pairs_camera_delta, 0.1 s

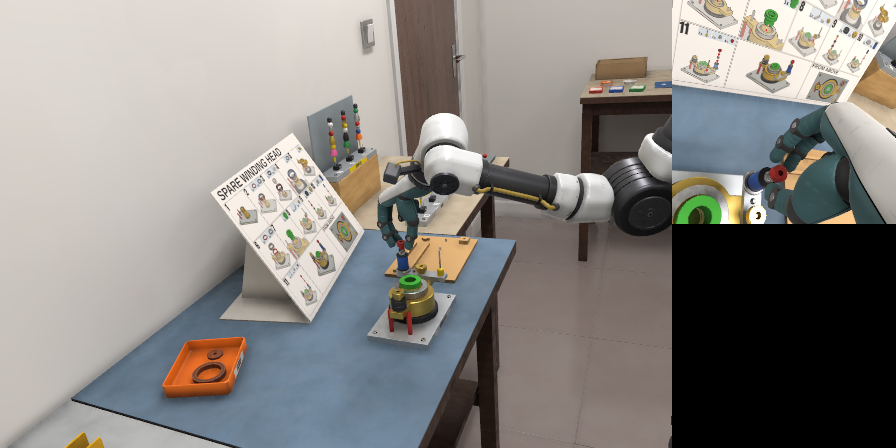R 120 31 1071, 13 92 37, -62 -21 75, 19, tips 15 30 124, 24 64 125, 6 64 125, -10 41 60, -22 40 54. Base. Camera 567, -13 -92 -37

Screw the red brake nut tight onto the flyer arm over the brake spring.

position x=+0 y=+0 z=+1 rotation rx=-3.6 ry=-24.9 rz=-10.0 grip=+1 thumb thumb_x=+0 thumb_y=+0 thumb_z=+0 index index_x=+0 index_y=+0 index_z=+0 middle middle_x=+1 middle_y=+1 middle_z=+0 ring ring_x=+0 ring_y=+0 ring_z=+2 little little_x=+1 little_y=+0 little_z=+4 | base forward=+0 left=+0 turn_left=+0.0
